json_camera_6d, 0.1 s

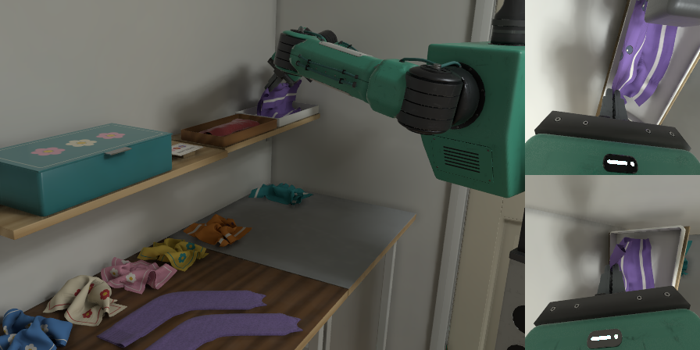R 100 -328 1973, -49 52 70, 72 69 -1, 2. L 24 -292 1844, -54 57 62, 68 73 -7, 2. Base. Camera 689, 3 -95 -30
{"right": {"position": [0.100, -0.328, 1.973], "rotation": [0.486, -0.503, 0.715, 0.723, 0.691, -0.005], "gripper": 0.002}, "left": {"position": [0.024, -0.292, 1.844], "rotation": [0.491, -0.389, 0.779, 0.683, 0.728, -0.068], "gripper": 0.002}, "base": [0.000, 0.000, 0.000]}

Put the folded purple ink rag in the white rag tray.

{"right": {"position": [0.089, -0.321, 1.981], "rotation": [0.487, -0.503, 0.714, 0.721, 0.692, -0.004], "gripper": 0.000}, "left": {"position": [0.014, -0.284, 1.852], "rotation": [0.492, -0.388, 0.779, 0.681, 0.729, -0.066], "gripper": 0.002}, "base": [0.000, 0.000, 0.000]}
